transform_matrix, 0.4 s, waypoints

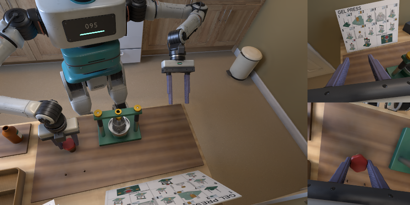R 436 -228 69, -1 -1 -100, 14 99 -1, 52. L 516 236 255, 74 -24 -62, -31 -95 0, 59. Base. Camera 840 -124 860, -48 35 -81, 44 89 12
right matrix: -0.990 0.141 -0.006 0.436 0.141 0.990 -0.008 -0.228 0.005 -0.008 -1.000 0.069; gripper: 0.052
left matrix: 0.593 -0.310 0.743 0.516 -0.193 -0.951 -0.243 0.236 0.782 0.000 -0.624 0.255; gripper: 0.059
base: 0.000 0.000 0.000

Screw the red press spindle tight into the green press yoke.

right matrix: -0.990 0.141 -0.006 0.436 0.141 0.990 -0.007 -0.228 0.005 -0.008 -1.000 0.098; gripper: 0.046
